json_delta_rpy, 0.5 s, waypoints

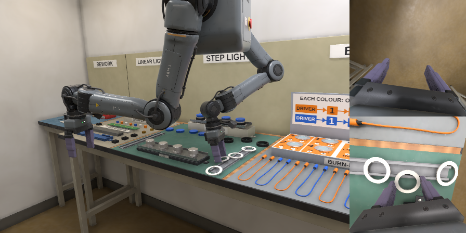R 34 -98 24, -19 7 -98, 9 99 5, 64. L 500 200 132, 0 0 -100, 0 100 0, 94. Base. Camera -195 994 450, 36 -91 -21, -93 -35 -6

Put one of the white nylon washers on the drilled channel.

{"right": {"position": {"x": 59.4, "y": -13.7, "z": 53.9}, "rotation": {"roll": -0.6, "pitch": -1.8, "yaw": -13.4}, "grip": 0.64}, "left": {"position": {"x": 0.2, "y": -0.1, "z": 0.2}}}
